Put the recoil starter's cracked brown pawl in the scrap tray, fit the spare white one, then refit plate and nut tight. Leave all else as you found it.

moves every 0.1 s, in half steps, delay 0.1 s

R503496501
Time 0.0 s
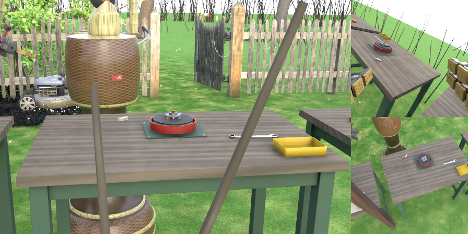C515 R348548693576507436444457429132e330446754

B502500500
B507501500
R503498501 B515502500
B523502500
B530502500
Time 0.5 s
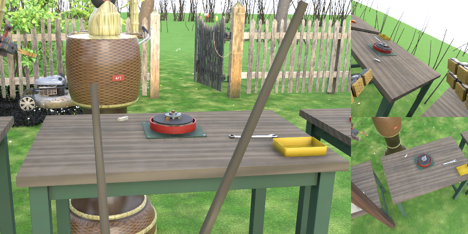C515 R350548690576507436444457429132e332446751

B535503500
B540504500
B544505500
B547505499
B548505499
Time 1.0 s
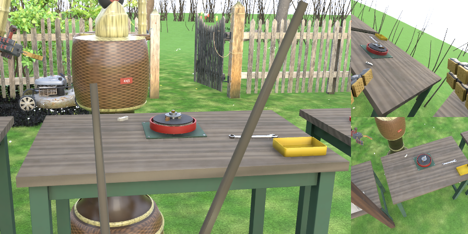C515 R363548672576507436444457429132e343446735

R502498499 B549504500
B548504500
B546504500
B543504500
B539504500
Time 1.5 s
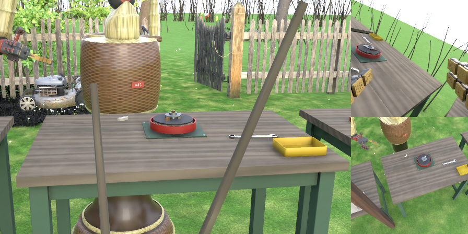C515 R377549651576507436444457429132e358446714

B533504500
B526503500
B520502500
B513501500
hold
